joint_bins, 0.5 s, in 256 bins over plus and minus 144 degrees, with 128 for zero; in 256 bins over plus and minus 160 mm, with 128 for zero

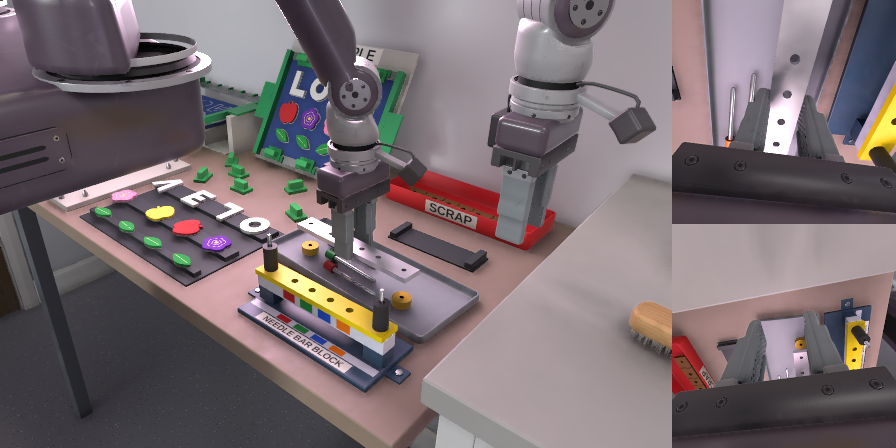R joints 34 23 48 82 0 26 -125, 372 -402 960, 0 0 -100, -100 0 0, 40. L joints -50 66 23 62 1 29 135, 368 -173 842, 1 -2 -100, -100 7 -1, 31. Torso joints 826. Base. Camera -152 -597 1239, 66 58 -48, 66 -75 1

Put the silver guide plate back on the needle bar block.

128 128 128 128 128 128 128 109 119 114 130 139 127 129 139 58 128 128 128 128
